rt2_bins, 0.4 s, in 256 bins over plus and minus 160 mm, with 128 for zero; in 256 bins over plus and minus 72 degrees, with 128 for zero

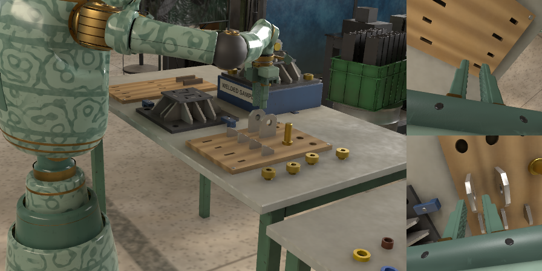R 565 -263 925, 1 0 -100, -1 -100 0, 24. L 430 362 985, 0 1 -100, -96 -27 0, 18. Base. Camera -393 -1426 1376, 51 79 -35, 84 -54 2

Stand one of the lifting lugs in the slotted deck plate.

0 125 132 102 128 129 129 198 128 128 128 128 128 128 214 128 128 128
